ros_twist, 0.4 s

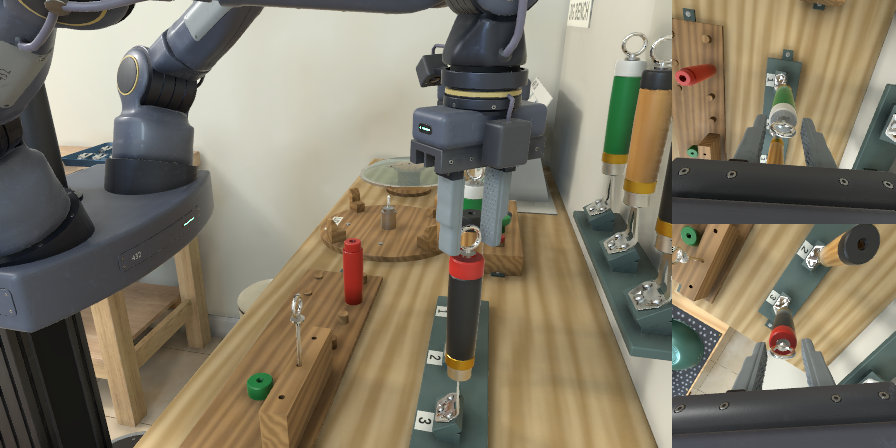R 633 -177 230, -1 0 -100, 76 65 -1, 37. L 632 64 230, -1 0 -100, 100 4 -1, 37. Base. Camera 637 -640 421, -26 89 -37, 96 27 -3

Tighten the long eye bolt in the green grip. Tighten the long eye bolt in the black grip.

right_twist: {linear: {x: 0.000, y: 0.001, z: 0.001}, angular: {x: 0.01, y: 0.00, z: 2.00}}
right_gripper: {position: 0.000}
left_twist: {linear: {x: 0.001, y: 0.000, z: 0.001}, angular: {x: 0.01, y: -0.01, z: 1.99}}
left_gripper: {position: 0.000}
cmd_vel: {linear: {x: 0.000, y: 0.000}, angular: {z: 0.000}}
